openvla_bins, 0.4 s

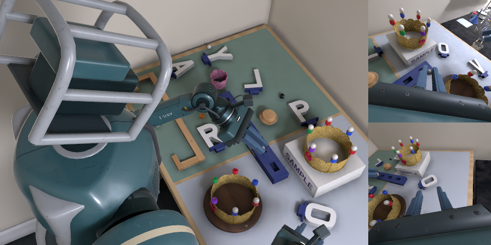R 292 257 1059, 49 -16 86, 80 48 -36, 36. L 206 64 1232, 74 62 27, -42 73 -54, 13. Base. Camera 1145, -1 -60 -80

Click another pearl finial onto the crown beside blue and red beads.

128 128 128 128 128 128 84 113 168 88 129 142 146 1 128 128 128
